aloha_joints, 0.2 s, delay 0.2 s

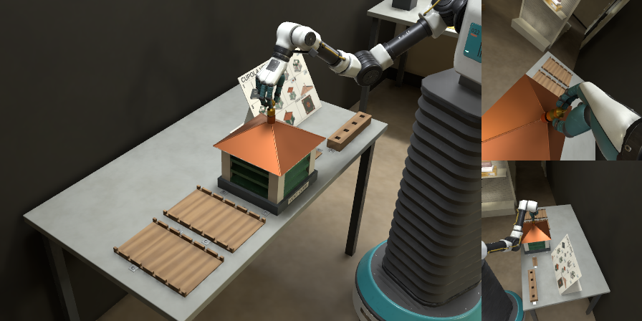R joints 45 17 82 29 -93 -20, 612 -317 333, 0 -2 -100, 93 36 -1, 25, tips 15 27 124, 24 67 125, 6 67 126, -10 40 65, -21 39 59. Torso joints 458. Base. Camera 1499 983 1222, -41 -70 -58, -86 50 1
[0.784, 0.301, 1.430, 0.500, -1.616, -0.349, 0.26, 0.015, 0.027, 0.124, 0.024, 0.067, 0.125, 0.006, 0.067, 0.126, -0.010, 0.040, 0.065, -0.021, 0.039, 0.059, 0.458, 0.000, 0.000, 0.000]

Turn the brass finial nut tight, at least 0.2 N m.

[1.022, 0.349, 1.014, 0.825, -1.774, -1.041, 0.25, 0.015, 0.027, 0.124, 0.024, 0.066, 0.125, 0.006, 0.066, 0.125, -0.010, 0.040, 0.065, -0.021, 0.039, 0.059, 0.458, 0.000, 0.000, 0.000]
